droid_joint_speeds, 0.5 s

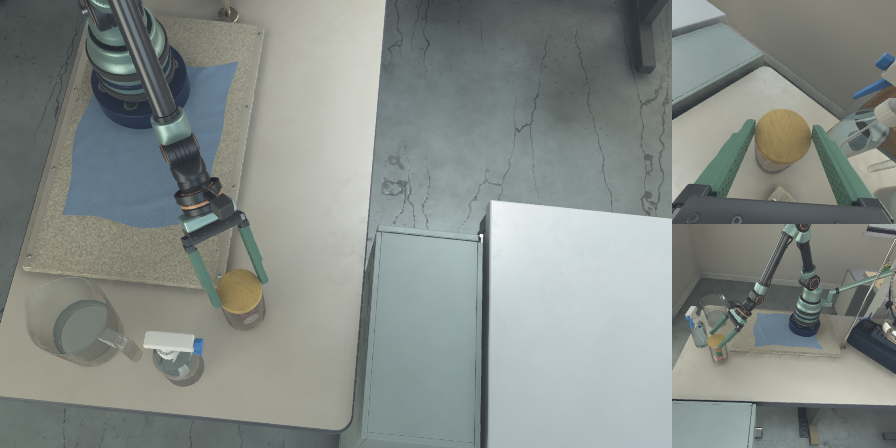R joints 58 19 135 -23 172, 252 -408 133, 40 -65 -65, -79 -60 11, 69. Camera 383 -712 1166, 1 38 -92, 99 9 5

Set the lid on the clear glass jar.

[-0.01, -0.04, 0.00, 0.04, 0.01, 0.26]
